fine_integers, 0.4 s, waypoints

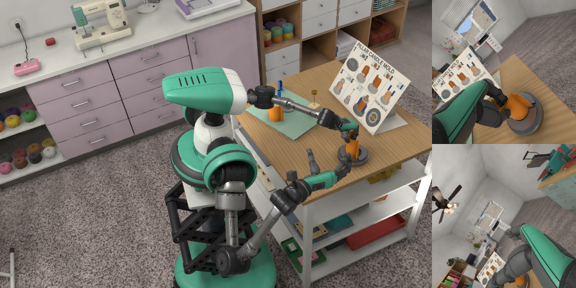R 351 -363 455, 53 85 8, 85 -53 -4, 96, tips 15 -12 123, 21 106 124, 4 106 125, -13 107 122, -28 104 102. L 633 -17 123, 13 7 -99, -98 -16 -14, 1, tips 16 -38 124, 23 -54 125, 7 -54 124, -10 -43 56, -22 -42 51. Base. Camera -90 -1180 1369, 9 74 -67, 96 -24 -14
35105,-36278,45503,-15357,-8099,-16301,9600,1495,-1204,12306,2111,10565,12424,395,10633,12532,-1254,10669,12163,-2813,10437,10222,63329,-1744,12316,-22967,19394,-815,57,1558,-3822,12374,2279,-5397,12488,729,-5361,12408,-1004,-4317,5567,-2191,-4161,5060,0,0,0

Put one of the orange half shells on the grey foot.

35093,-36268,45506,-15358,-8099,-16302,9600,1492,-1200,12307,2112,10562,12425,393,10631,12533,-1256,10666,12164,-2813,10435,10223,63164,-1743,11333,-22970,19385,-822,0,1675,-5758,11570,2182,-4650,12222,538,-4344,11909,-1029,-4256,5592,-2132,-4119,5091,-2,-7,2
